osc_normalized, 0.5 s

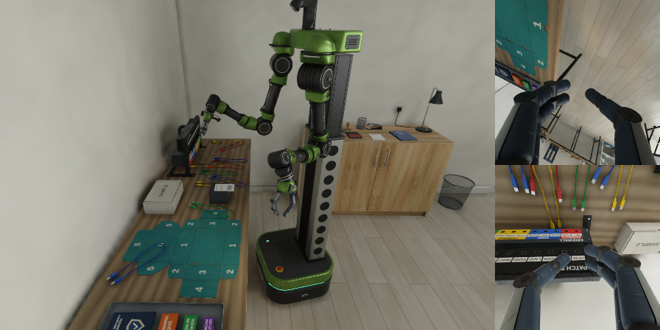R 546 -371 1077, 37 -4 -93, 15 99 1, 21, tips 0 -20 145, 12 19 147, -12 19 147. L 281 428 969, 33 34 -88, -94 6 -33, 22, tips 0 20 146, 12 -19 147, -12 -19 147. Base. Camera 637 1328 1706, -20 -86 -46, -97 23 -1

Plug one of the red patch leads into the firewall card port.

[-0.109, -0.180, -0.689, 0.024, 0.238, -0.067, 0.66, 0.000, 0.000, 0.000, 0.000, 0.000, 0.000, 0.000, 0.000, 0.000, 0.000, 0.000, 0.000, 0.000, 0.000, 0.000, 0.65, 0.000, 0.000, 0.000, 0.000, 0.000, 0.000, 0.000, 0.000, 0.000, 0.000, 0.000, 0.000]
